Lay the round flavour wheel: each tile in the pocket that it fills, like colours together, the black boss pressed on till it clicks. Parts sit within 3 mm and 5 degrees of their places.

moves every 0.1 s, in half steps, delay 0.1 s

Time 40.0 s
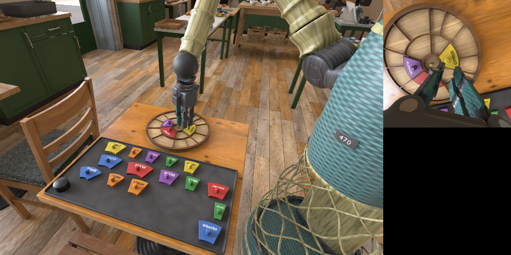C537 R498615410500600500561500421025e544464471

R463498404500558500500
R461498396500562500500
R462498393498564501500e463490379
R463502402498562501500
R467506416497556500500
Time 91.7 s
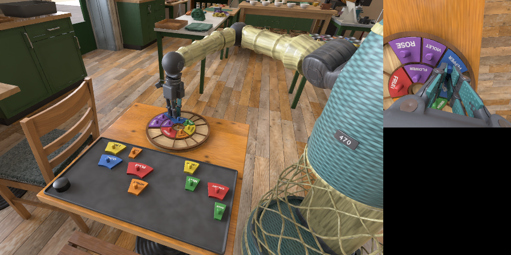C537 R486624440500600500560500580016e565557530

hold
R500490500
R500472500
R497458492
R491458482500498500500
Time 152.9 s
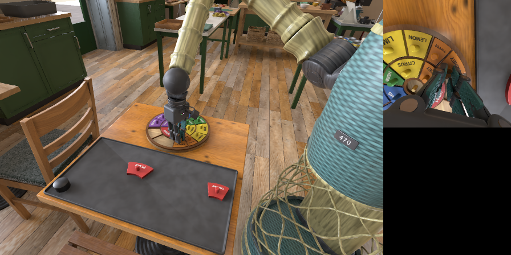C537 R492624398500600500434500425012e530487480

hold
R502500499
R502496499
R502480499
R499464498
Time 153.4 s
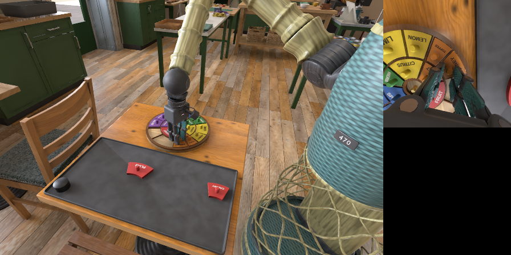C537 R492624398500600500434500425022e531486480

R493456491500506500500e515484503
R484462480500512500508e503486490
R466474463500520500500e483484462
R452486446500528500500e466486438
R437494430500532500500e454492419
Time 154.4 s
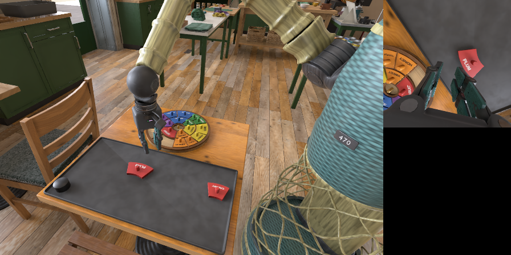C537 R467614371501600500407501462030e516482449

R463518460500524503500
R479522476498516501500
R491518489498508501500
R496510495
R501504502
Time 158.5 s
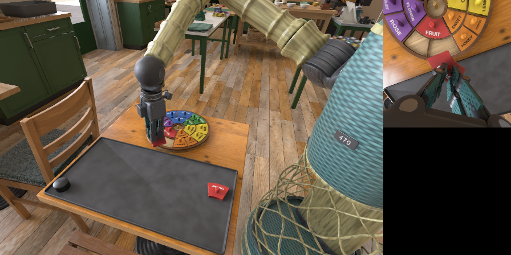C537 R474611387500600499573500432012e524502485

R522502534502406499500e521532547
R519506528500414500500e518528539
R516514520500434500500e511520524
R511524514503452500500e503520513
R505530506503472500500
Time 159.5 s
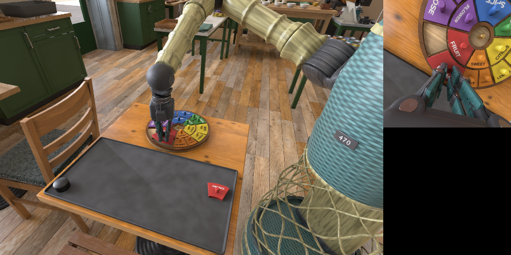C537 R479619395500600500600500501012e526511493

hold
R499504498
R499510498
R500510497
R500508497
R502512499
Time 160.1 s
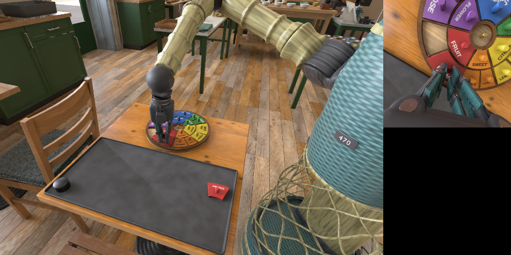C537 R479621394500600500600500500012e526511493

R500516500
R500510500
hold
hold
R500502500500502500510
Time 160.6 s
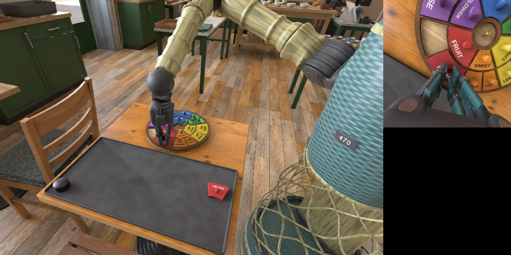C537 R479624394500600500600500500012e525512492

hold
R502502499500500500500
hold
R500488500
R500470500
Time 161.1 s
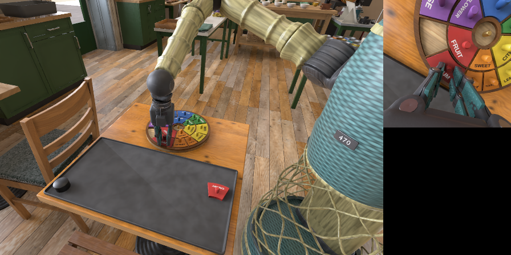C537 R479623394500600500600500500022e525511492

R505458493500502500500e511490507
R513458484500508500500e507488502
R524468469500514500508e497480487
R537482450500520500500e486472466
R551494432500526500500e475468449
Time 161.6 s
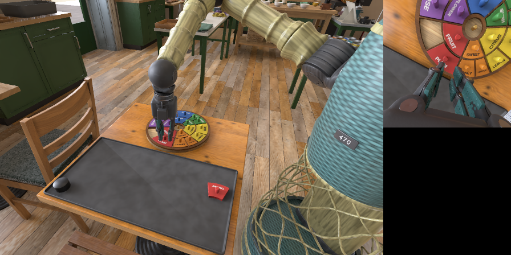C537 R484614388500600500599500490031e525507489

R564498419500532500500e468464434
R569498413500534500500e465462423
R571500409499534498500e465462413
R571500409499534498500e466462405
R571498409499534498500e469462402
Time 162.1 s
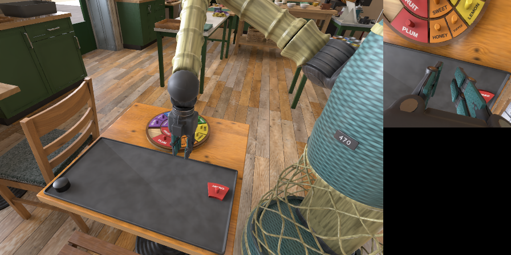C537 R502614365499600501591501460030e516496467

R571500409499534498500e471466398
R568500408499534498500e476468395
R564500416499532498500e481472398
R556504428497530500500e488478410
R542512447497524500500e489488427
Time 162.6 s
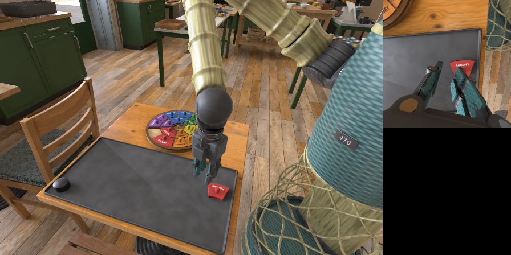C537 R518614343500600501577501436030e510488444

R527522466499518498500e488502449
R512520480499512498500
R505514491
R503506498
hold
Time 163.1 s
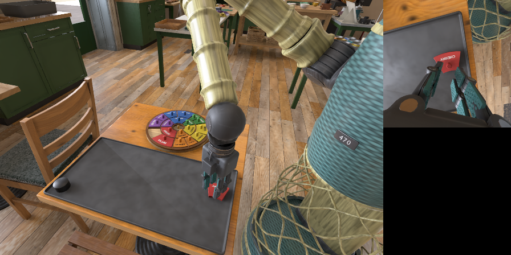C537 R523619337500600500568500427030e508487430

hold
hold
R500516500
R500532500
R499532498
R500518500e492512493
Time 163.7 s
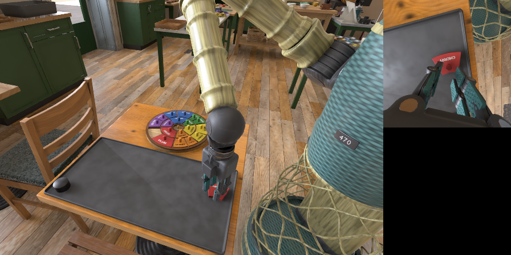C537 R523623337500600500568500427030e506489427

R503506500e496508501
hold
R500500500
R499500498500500500470
hold
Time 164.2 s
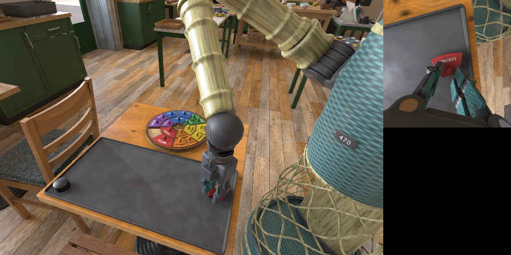C537 R523625337500600500568500427030e505490428

hold
hold
hold
hold
R500480500
R500460503500498500500
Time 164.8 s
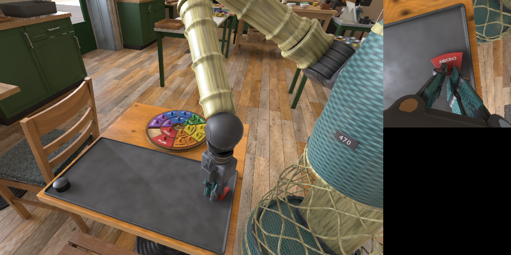C537 R523625337500600500568500427012e506489428

R495450509500488500500e517482538
R486452521500476500500e516492556
R469462542500460500500e515506580
R457474562500444500500e515520597
R445482579501432502500e519530612
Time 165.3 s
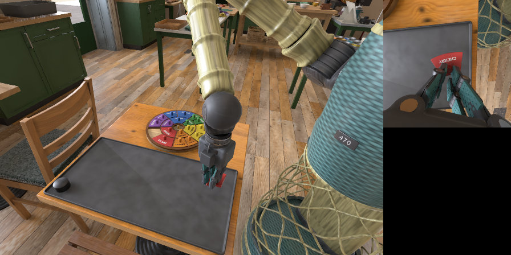C537 R518613344500600500584499445012e511489447

R440488588501426502500e524538618
R436494591501426502500e527544616
R435498592501424502500e531546608
R436500591503424500500e533548596
R438500589503426500500e536548591
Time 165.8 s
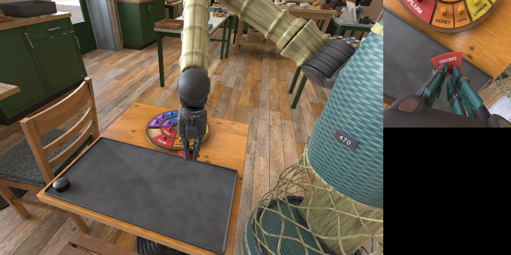C537 R502611368501600499599500512012e519501478

R438500589502428503500e538546584
R440500588502428503500e539546579
R440500588501428502500
R437502588501428502500
R440502585501428502500
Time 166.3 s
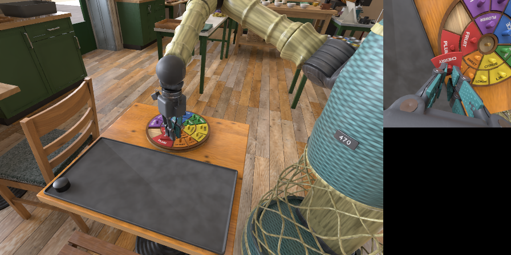C537 R485611392501600499569501572012e530514499

R445504579504432502500e529538543
R454506564504440502500e520534532
R468516543501454502500
R480524526501468502500
R490532513501482502500
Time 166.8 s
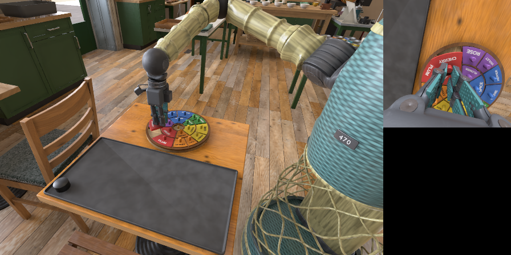C537 R473614410500600499522501598012e536523507

R497530502
R500520497
R502508499
R502502499
hold
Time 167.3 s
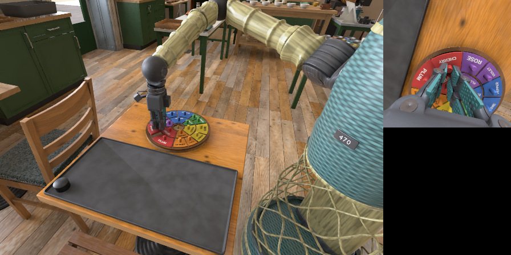C537 R472619411500600500517500599012e535523507

hold
R500504500
R500510500
R499510498
R500508497
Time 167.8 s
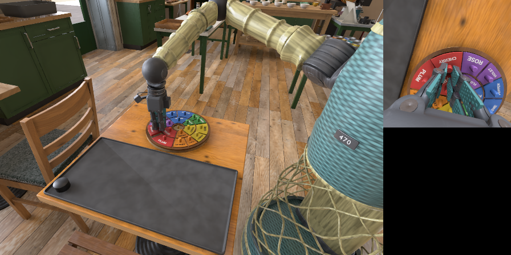C537 R472621411500600500517500599012e534524506

R502510499
R502514499
R500510500
hold
hold
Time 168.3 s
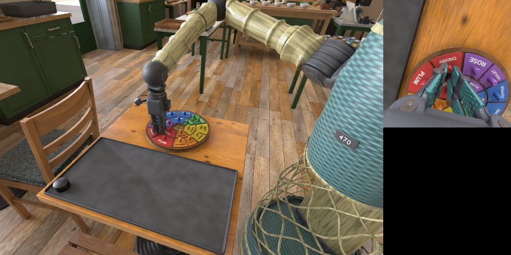C537 R472623411500600500517500599012e534524506

R500502500500500500510
hold
hold
hold
R502488499
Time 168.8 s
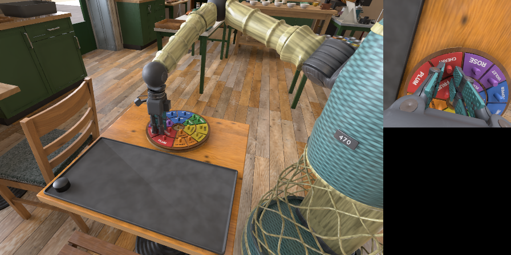C537 R472624411500600500517500599022e533524506

R502468499
R497458492e504494502
R488458484502504499500
R471472469502512499540
R452484449500518500500
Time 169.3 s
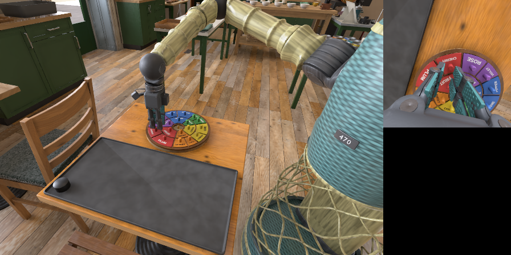C537 R469615407500600500521500598026e532520503

R436494431500522500500
R420498418500524500500e429466400
R413500408501526502500e427478392
R411500407500526503500e432482388
R411498407498528501500e438488389
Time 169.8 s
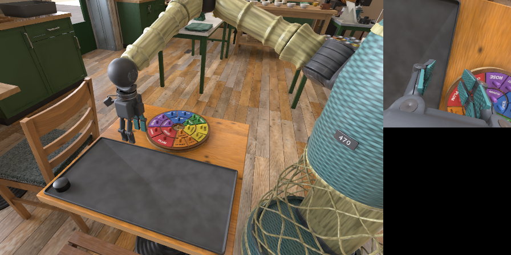C537 R448615386501600501543499590062e513512476

R411496407498528501500e442498388
R410498405500526503500e448504386
R410500405500526503500e451512383
R410500408500528503500e457520384
R408498409500528503500e463526382
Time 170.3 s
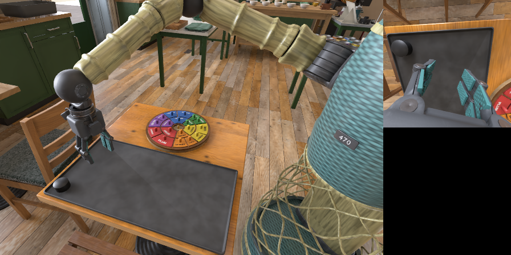C537 R423614360501600500564499576062e498514443

R416498416500526503500e469530387
R429498426500524503500e479528402
R448506447500518503500e485526423
R467516468500514503500e490526452
R482520484500508503500
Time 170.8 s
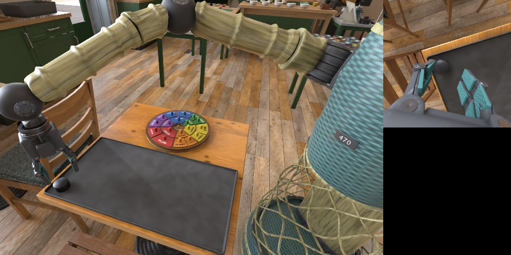C537 R406616343502600500578499562062e492522419

R491514495
R496504498500502503500
R500500500
hold
hold
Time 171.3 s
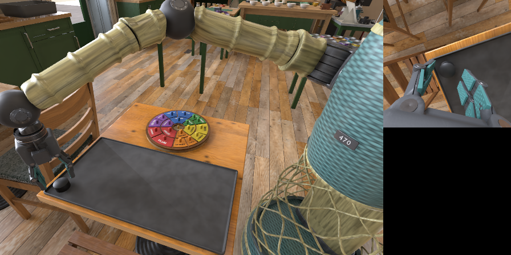C537 R405618342500600500579500561062e492524417

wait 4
R503498500
hold
hold
hold
R500522497
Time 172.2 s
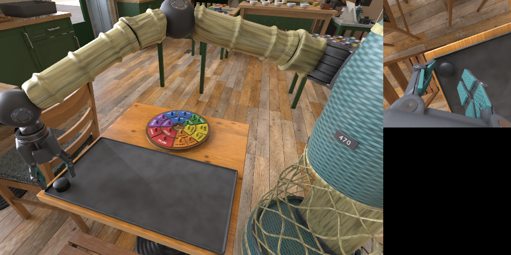C537 R405618342500600500579500561062e492523418

R499542496
R500540497
R500520500
R500504500
hold
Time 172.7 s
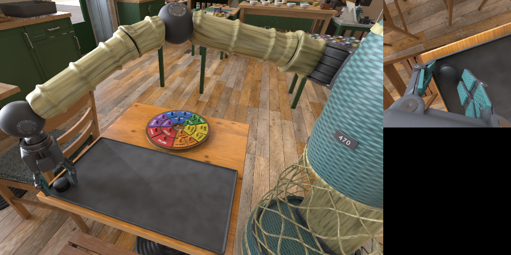C537 R405625342500600500579500561062e491527416

hold
R502500499500500500460
R502498499500500500460
R500498500500500500460
R500498500500500500460
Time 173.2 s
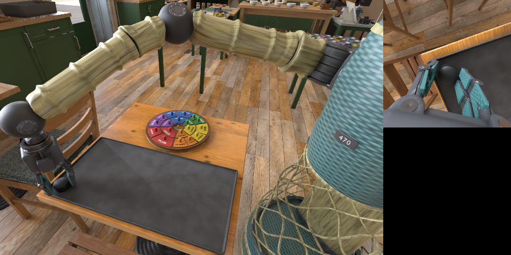C537 R405625342500600500579500561041e491527416

R500500500500500500490
R502498499500500500490
R502498499500500500490
hold
hold
R500500500
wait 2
R502480499
